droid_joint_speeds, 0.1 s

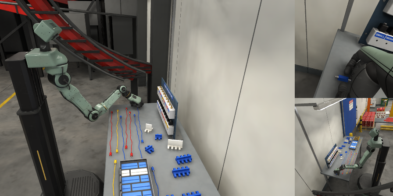R joints -35 23 95 -20 -82 54, 648 337 -2, 9 28 -96, 95 -30 1, 13, tips 22 34 129, 23 79 130, 8 52 90, -13 48 79. Torso joints 590. Base. Camera 387 -1327 885, 19 88 -43, 98 -21 1

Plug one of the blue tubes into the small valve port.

[0.00, 0.00, 0.00, 0.00, 0.00, 0.00, 0.89, 0.000, 0.016, -0.001, 0.000, -0.015, 0.000, 0.000, 0.000, 0.000, 0.000, 0.000, 0.000, 0.000, 0.000, 0.000, 0.00]
